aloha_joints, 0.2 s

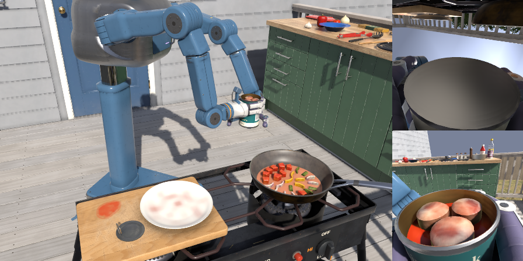R joints 107 10 95 112 -83 -81, 624 -87 928, 54 84 0, 84 -54 0, 22, tips 0 -32 143, 12 7 143, -12 7 143. L joints 88 -18 58 112 -78 116, 601 -164 872, 13 -99 2, 99 13 1, 112, tips 0 65 145, 12 -64 147, -12 -64 146. Torso joints 713. Camera 847 -1213 1394, -35 82 -46, 92 39 0
[1.542, -0.307, 1.008, 1.955, -1.368, 2.027, 0.89, 0.000, 0.065, 0.145, 0.012, -0.064, 0.147, -0.012, -0.064, 0.146, 1.873, 0.181, 1.658, 1.956, -1.456, -1.412, 0.17, 0.000, -0.032, 0.143, 0.012, 0.007, 0.143, -0.012, 0.007, 0.143, 0.713]

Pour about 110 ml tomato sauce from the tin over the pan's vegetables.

[1.541, -0.275, 1.015, 1.912, -1.391, 2.038, 0.89, 0.000, 0.066, 0.146, 0.012, -0.064, 0.147, -0.012, -0.064, 0.146, 1.880, 0.181, 1.665, 1.956, -1.449, -1.413, 0.05, 0.000, -0.004, 0.134, 0.012, -0.014, 0.134, -0.012, -0.014, 0.134, 0.713]
